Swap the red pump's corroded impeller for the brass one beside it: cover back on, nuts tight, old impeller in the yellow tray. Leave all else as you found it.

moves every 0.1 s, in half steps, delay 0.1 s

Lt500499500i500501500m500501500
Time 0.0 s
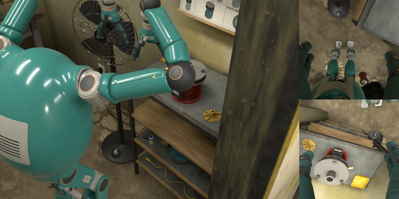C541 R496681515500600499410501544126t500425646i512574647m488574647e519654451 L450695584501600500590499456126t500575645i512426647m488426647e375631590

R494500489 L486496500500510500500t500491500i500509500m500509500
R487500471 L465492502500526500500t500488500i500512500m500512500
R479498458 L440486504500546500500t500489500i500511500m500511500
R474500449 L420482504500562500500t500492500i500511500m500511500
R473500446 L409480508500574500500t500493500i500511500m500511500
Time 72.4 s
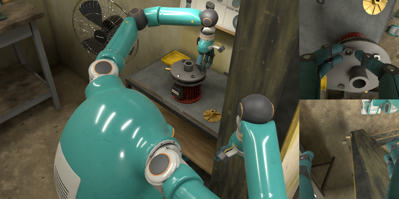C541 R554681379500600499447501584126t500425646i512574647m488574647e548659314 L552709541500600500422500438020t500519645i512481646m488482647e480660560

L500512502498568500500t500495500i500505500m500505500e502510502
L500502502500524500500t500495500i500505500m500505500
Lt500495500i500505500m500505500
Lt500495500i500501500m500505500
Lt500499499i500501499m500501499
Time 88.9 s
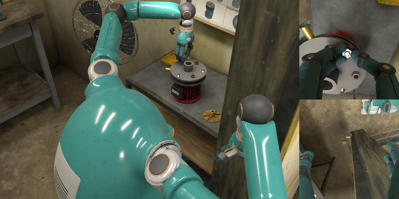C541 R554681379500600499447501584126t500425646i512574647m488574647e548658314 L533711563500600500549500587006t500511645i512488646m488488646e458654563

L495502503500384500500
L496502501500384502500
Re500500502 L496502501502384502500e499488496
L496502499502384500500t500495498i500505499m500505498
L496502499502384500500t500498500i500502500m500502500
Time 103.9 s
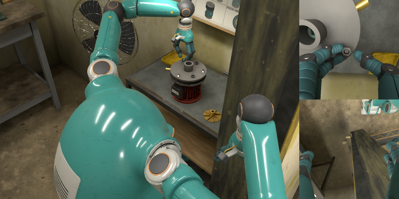C541 R554681379500600499447501585126t500425646i512574647m488574647e548658314 L532709564500600500448500586018t500517645i512482646m488482647e458652562

L502498502498616500500t500502501i500500501
L504500499498616500500i500499501
L504500499500618500500i500499500e502504500
L504500499500616500500
L502500498498616500500
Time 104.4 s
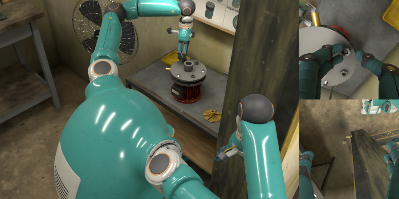C541 R554681379500600499447501584126t500425646i512574647m488574647e548658314 L532708564500600500553500585021t500520646i512482647m488482647e459654563

L500502498498616500500
L501500496498616498500e500502502
L501500496498616500500
L501500496500616500500
L501502496500616500500
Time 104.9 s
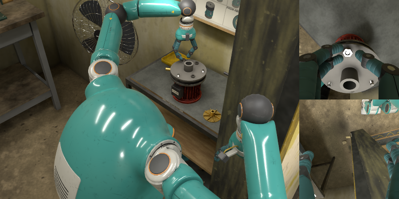C541 R554681379500600499447501584126t500425646i512574647m488574647e548658314 L533708563500600500600500492021t500520646i512482647m488482647e459656563

L498500498498618500500e496500501
L496500497498618500500
L496498497498616498500
L498500500498616500500
L498502500500616500500
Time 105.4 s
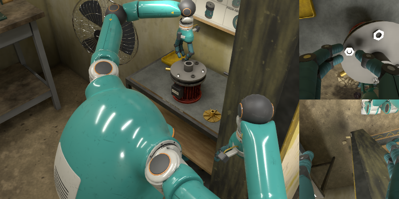C541 R554681379500600499447501585126t500425646i512574647m488574647e548658314 L532708562500600500538500407021t500520646i512482647m488482647e458658564

L499504496500616500500e496504501
L497508493498616500500
L497512495498616500500
L498516502498608500500t500495500i500504500m500505500
L500510502498568500500i500505500m500506500e500500500
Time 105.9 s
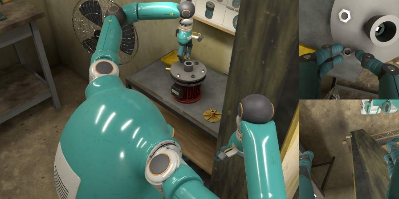C541 R554681379500600499447501584126t500425646i512574647m488574647e548658314 L532710562500600500436500424020t500519646i512482647m488482647e458660565

L500502500500524500500t500495500i500505500m500506500e496496499
Lt500495500i500505500m500506500
Lt500495500i500501500m500501499
L500500500500500500500t500499500i500501500m500502499
Lt500496498i500504498m500505498
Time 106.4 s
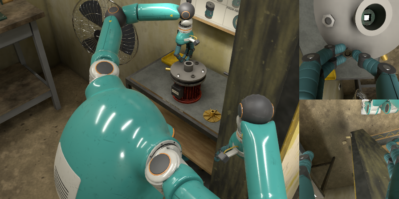C541 R554681379500600499447501585126t500425646i512574647m488574647e548658314 L532711562500600500421500438010t500513646i512486647m488487647e458660565

L500500500t500493496i500507497m500508497
L500500500500492500500t500491496i500508497m500509497
L500500498500450500500
L502498498500406500500
L502498498502388500500
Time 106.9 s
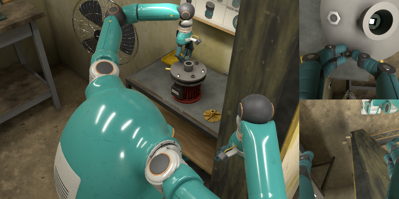C541 R554681379500600499447501584126t500425646i512574647m488574647e548658314 L532711562500600500449500414007t500512645i512487646m488489647e458660565

L504500499502384500500e505488497
L504500501502384500500
L504498501500382500500
L504500501500384500500
L504500503502384500500
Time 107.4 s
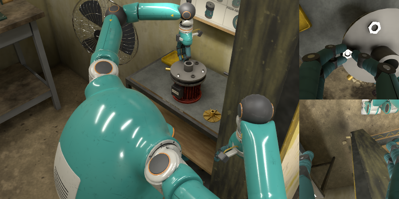C541 R554681379500600499447501584126t500425646i512574647m488574647e548658314 L533711562500600500552500415007t500512645i512488646m488489647e459658564

L504500503502382500500e500490498
L503500505502382500500
L501498504502384500500
L501500504502382500500
L501500506500382500500
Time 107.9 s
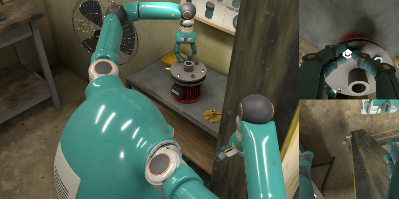C541 R554681379500600499447501585126t500425646i512574647m488574647e548658314 L533711562500600500600500508007t500512645i512488646m488489647e459657564

L499500506500382500500e498488500
L499500506502382500500
L497500504502382500500
L497500504502384500500
L495500503502384500500
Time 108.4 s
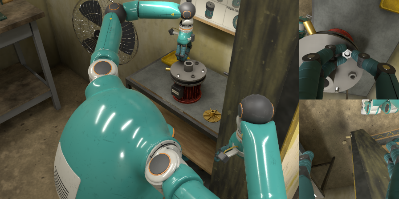C541 R554681379500600499447501584126t500425646i512574647m488574647e548658314 L533711563500600500537500593007t500512645i512487646m488489647e458655563

L495500503500384500500e495490495
L496500501500382500500
L496500501502382502500
L496500499502382502500t500494498i500505498m500506498
L496500499500382500500t500498499i500502499m500502499
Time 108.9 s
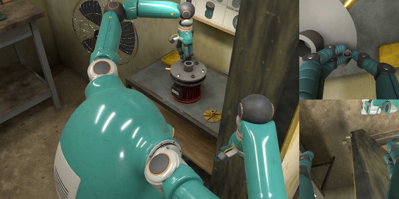C541 R554681379500600499447501584126t500425646i512574647m488574647e548658314 L532711563500600500434500575007t500512645i512487646m488489647e458653563

L496500499500392500500t500501500i500499500m500499500
L498500500500430500500t500502500i500498500m500498500e501490496
Lt500503500i500497500m500497500
Lt500504500i500496500m500496500
Lt500505500i500495500m500494500
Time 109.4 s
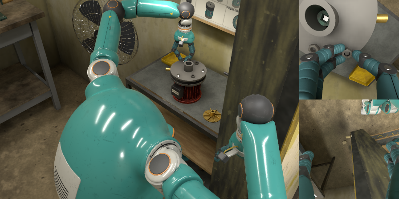C541 R554681379500600499447501585126t500425646i512574647m488574647e548658314 L531711563500600500405500532014t500515645i512483647m488485647e457652562

Li500496500
L500500500500508500500i500498500m500498500
L500492500500548500500i500501500
L502486502500592500500
L501486506500612500500
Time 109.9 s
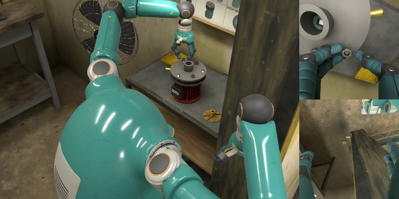C541 R554681379500600499447501584126t500425646i512574647m488574647e548658314 L531709563500600500422500563021t500519645i512481647m488481647e457652562

L503488509498616500500
L503494507498616500500
L504498501500616500500e506500499
L502500498500618500500
L502500498498618500500
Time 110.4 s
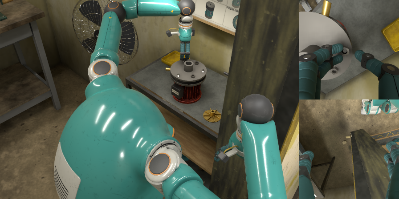C541 R554681379500600499447501584126t500425646i512574647m488574647e548658314 L532708564500600500521500598020t500519645i512481647m488481647e458654563

L502502500498616500500
L504500499500616500500
L503500496500616500500e502502502
L501500496498616500500
L501498496498618500500
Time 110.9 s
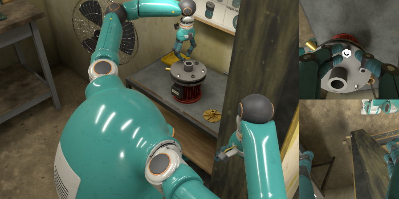C541 R554681379500600499447501584126t500425646i512574647m488574647e548658314 L533708564500600500596500527020t500519645i512481647m488481647e459656563

L501500496498616500500
L499502496498616498500e498502502
L498500498498616498500
L498498498500616500500
L498500498500616500500
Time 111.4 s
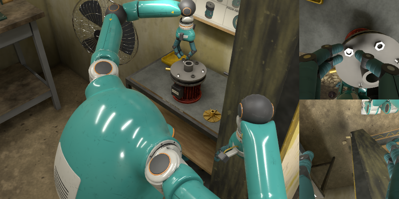C541 R554681379500600499447501585126t500425646i512574647m488574647e548658314 L533708563500600500568500426020t500519645i512481647m488481647e459657564

L496502499498616500500e496502501
L496500499498616500500
L497504495498616500500
L499510494500616500500
L498514498500616500500e498506502
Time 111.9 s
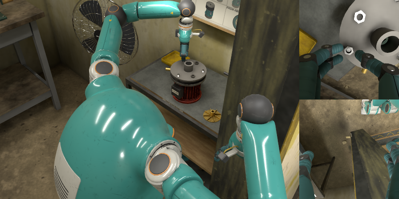C541 R554681379500600499447501585126t500425646i512574647m488574647e548658314 L532709562500600500466500406020t500519645i512481647m488481647e458659564

L498516500498608500500t500496500i500504500m500506499e496504501
L498510502498568500500t500495500i500505500
L498506500500526500500t500495500i500505500m500506500
L500498500t500495500i500501500m500505500
L500500500t500495500m500502500
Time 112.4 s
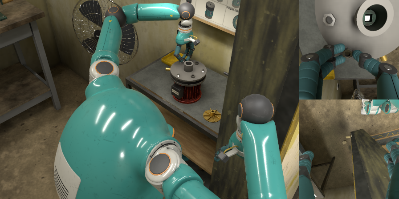C541 R554681379500600499447501585126t500425646i512574647m488574647e548658314 L532711562500600500423500436011t500514646i512485647m488487647e458660565

Lt500499499i500502499
Lt500497498i500505498m500504498
Lt500494497i500508497m500507497
L500500500500492500500t500492496i500508497m500507497
L500500498500454500500t500492497i500507498
L502498498500412500500
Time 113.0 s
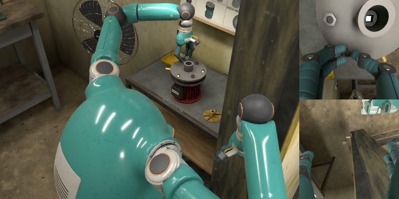C541 R554681379500600499447501585126t500425646i512574647m488574647e548658314 L532711562500600500434500425007t500512645i512487646m488489646e458660565

L502498498500394500500
L504500499502390500500
L504500501502390500500e505488497
L504498501500390500500
L504500501500390500500
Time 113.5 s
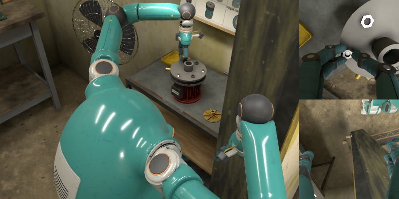C541 R553681379500600499447501584126t500425646i512574647m488574647e548658314 L532711561500600500529500404007t500512645i512487646m488489646e458658564

L504500503502390500500
L504500503502390500500
L504500503502390500500
L501500504500388500500e500490498
L501500504500390500500
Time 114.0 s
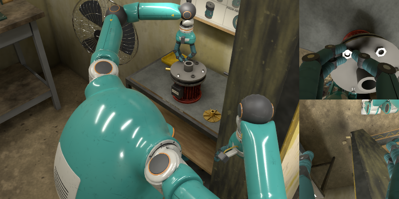C541 R553681379500600499447501584126t500425646i512574647m488574647e548658314 L533711562500600500597500476007t500512645i512487646m488489646e459657564

L501500504502390500500
L499500506502390500500
L499500506502390500500
L497500504500390502500e498490500
L497500504500390500500
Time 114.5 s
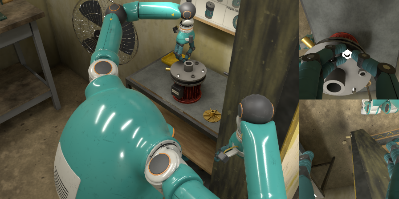C541 R554681379500600499447501585126t500425646i512574647m488574647e548658314 L533711563500600500570500571007t500512645i512487646m488489646e459656563

L497500504502390500500
L495500503502390500500
L496500501500390502500
L496500501500390502500e499492496
L496500499502398500500
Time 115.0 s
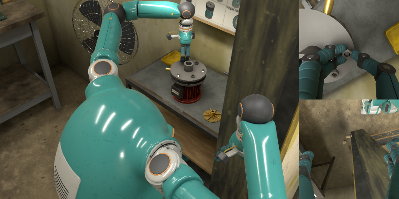C541 R554681379500600499447501584126t500425646i512574647m488574647e548658314 L532711563500600499475501597007t500512645i512487647m488489646e458654563

L498500500502436500500
L500502500500478500500
hold
hold
L500490500
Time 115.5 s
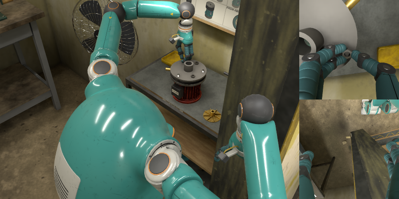C541 R554681379500600499447501584126t500425646i512574647m488574647e548658314 L532711563500600500448500586007t500512645i512487647m488489646e457654563

L498480500
L496474497500506500500
L494474491500518500500
L482484476500546500500
L470494462500572500500
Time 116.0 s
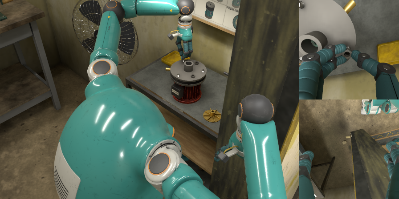C541 R554681379500600499447501585126t500425646i512574647m488574647e548658314 L530705561500600500464500593007t500512645i512487647m488489646e456652563

L465500455498586500500e470496499
L466504453498586502500e470496499
L475518467500562502500
L487528483500534500500
L495530493498514500500
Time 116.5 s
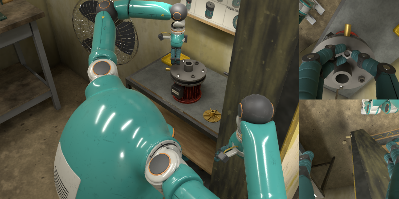C541 R554681379500600499447501585126t500425646i512574647m488574647e548658314 L523709551500600500525500597007t500512645i512487647m488489646e449653563

L498522498t500494498i500505499m500504499
L500512500t500498499i500502499m500501499
Lt500501500i500499500m500499500
Lt500502500i500498500m500498500
Lt500504500i500497500m500497500
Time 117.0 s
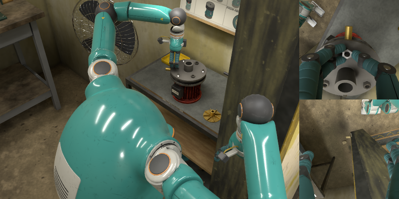C541 R554681379500600499447501584126t500425646i512574647m488574647e548658314 L522712551500600500527500596009t500513645i512486647m488487646e449654563

Lt500505500i500495500m500496500
Lt500509500i500492500m500492500
Lt500510500i500492500
Lt500509500i500493500
Lt500506501i500495500
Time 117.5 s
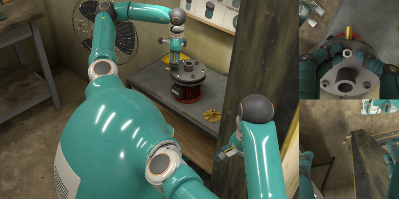C541 R554681379500600499447501584126t500425646i512574647m488574647e548658314 L522712551500600500527500596028t500524645i512477646m488480646e449654563

Lt500501501i500499500
Lt500498500i500502500m500502500
Lt500494499i500506499m500505499
Lt500491497i500507498m500506498
Lt500492498i500506499m500505499
L500496500t500502501i500499501m500496501
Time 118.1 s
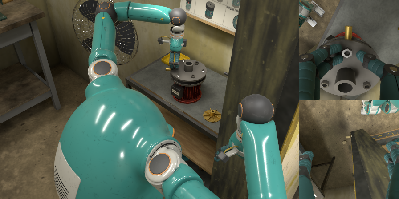C541 R554681379500600499447501584126t500425646i512574647m488574647e548658314 L522712551500600500526500596019t500518643i512481645m488484645e449654563

L500478500
L500454500t500505502
L502430500
L511418498t500505500i500495500m500495500
L541440489t500513500i500487500m500487500
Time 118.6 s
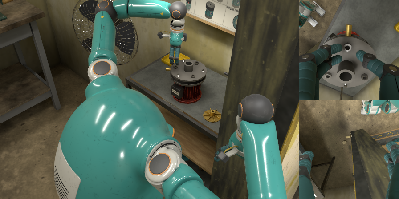C541 R553681379500600499447501585126t500425646i512574647m488574647e548658314 L523700551500600499526500596026t500522645i512479646m488479646e450650562

L569474480t500513500i500486500m500487500e573482490
L566494481
L547498488
L521500494
hold
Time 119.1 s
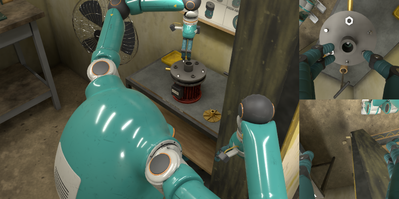C541 R554681379500600499447501584126t500425646i512574647m488574647e548658314 L536694547500600499527501596053t500535645i512465646m488466646e464648560

hold
hold
L500526500
L500550498502500500500
L500556498
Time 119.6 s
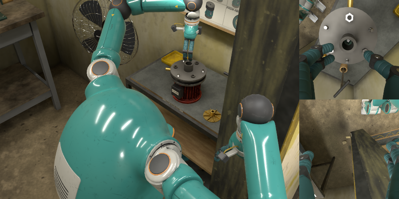C541 R554681379500600499447501584126t500425646i512574647m488574647e548658314 L537698547500600500526500596053t500535645i512465646m488466646e464650561

L500552498
L500546498
L500536500
L500518500
L500506500
